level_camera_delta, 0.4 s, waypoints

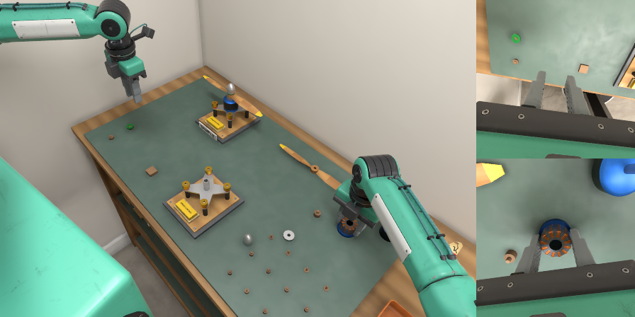R 293 733 438, 0 100 0, 68 0 -74, 41. L -276 553 729, 0 100 0, 69 0 -72, 29. Base. Camera 769, 1 74 67, 100 -1 0

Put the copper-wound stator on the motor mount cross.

R498498500500500500460 L500500500 B500500500
